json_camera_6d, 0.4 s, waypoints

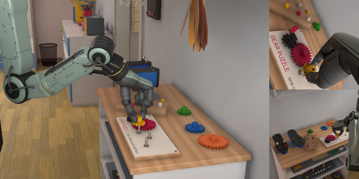R 13 87 1114, 14 98 14, 73 -20 65, 6, tips 19 39 148, 21 74 150, 8 54 76, -14 52 67. Base. Camera 508, 1 -95 -32
{"arm": {"position": [0.013, 0.087, 1.114], "rotation": [-0.664, -0.010, 0.747, 0.734, -0.199, 0.650], "gripper": 0.006, "thumb": [0.019, 0.039, 0.148], "index": [0.021, 0.074, 0.150], "middle": [0.008, 0.054, 0.076], "ring": [-0.014, 0.052, 0.067]}, "base": [0.000, 0.000, 0.000]}

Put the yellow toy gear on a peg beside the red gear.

{"arm": {"position": [0.013, 0.096, 1.116], "rotation": [-0.651, -0.011, 0.759, 0.746, -0.196, 0.636], "gripper": 0.000, "thumb": [0.020, 0.051, 0.144], "index": [0.023, 0.061, 0.146], "middle": [0.008, 0.053, 0.076], "ring": [-0.014, 0.052, 0.067]}, "base": [0.000, 0.000, 0.000]}
